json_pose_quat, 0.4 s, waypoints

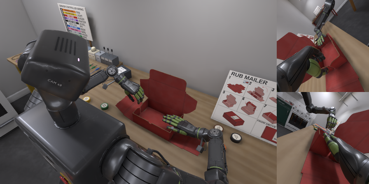R 450 -132 8, -7 55 -83, 10 83 55, 29, tips 53 105 74, 27 144 97, 4 154 102, -18 145 97, -40 123 84. L 463 134 117, 15 -20 -97, 0 98 -20, 31, tips 15 -24 124, 21 -70 125, 5 -69 125, -13 -70 121, -28 -73 109. Base. Camera -102 -349 797, 60 49 -64, 59 -80 -6
{"right": {"position": [0.450, -0.132, 0.008], "rotation": [0.050, -0.039, -0.956, -0.287], "gripper": 0.029, "thumb": [0.053, 0.105, 0.074], "index": [0.027, 0.144, 0.097], "middle": [0.004, 0.154, 0.102], "ring": [-0.018, 0.145, 0.097], "little": [-0.040, 0.123, 0.084]}, "left": {"position": [0.463, 0.134, 0.117], "rotation": [0.076, -0.010, 0.992, -0.102], "gripper": 0.031, "thumb": [0.015, -0.024, 0.124], "index": [0.021, -0.070, 0.125], "middle": [0.005, -0.069, 0.125], "ring": [-0.013, -0.070, 0.121], "little": [-0.028, -0.073, 0.109]}, "base": [0.000, 0.000, 0.000]}

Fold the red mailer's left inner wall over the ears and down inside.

{"right": {"position": [0.449, -0.132, -0.007], "rotation": [0.051, -0.042, -0.958, -0.280], "gripper": 0.032, "thumb": [0.052, 0.102, 0.081], "index": [0.027, 0.143, 0.096], "middle": [0.004, 0.153, 0.102], "little": [-0.039, 0.122, 0.085]}, "left": {"position": [0.466, 0.217, 0.149], "rotation": [0.090, -0.040, 0.984, -0.147], "thumb": [0.015, -0.023, 0.124], "index": [0.021, -0.070, 0.126]}}
